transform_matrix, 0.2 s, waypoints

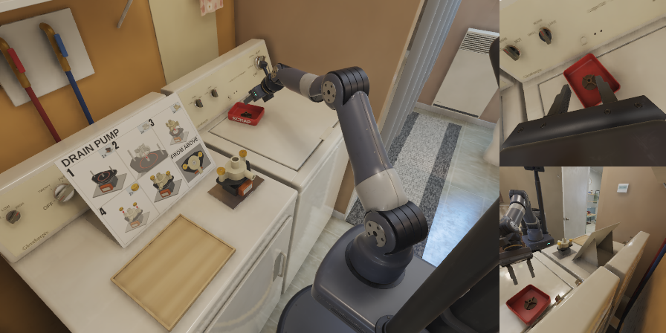R 764 -263 116, 70 -3 -71, -4 -100 1, 50. Camera 42 553 757, 49 -54 -69, -75 -67 0
matrix: 0.710 -0.039 0.703 0.764 -0.022 -0.999 -0.033 -0.263 0.704 0.008 -0.710 0.116; gripper: 0.050

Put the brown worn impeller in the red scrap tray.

matrix: 0.721 0.005 0.693 0.726 0.008 -1.000 -0.002 -0.247 0.693 0.007 -0.721 0.149
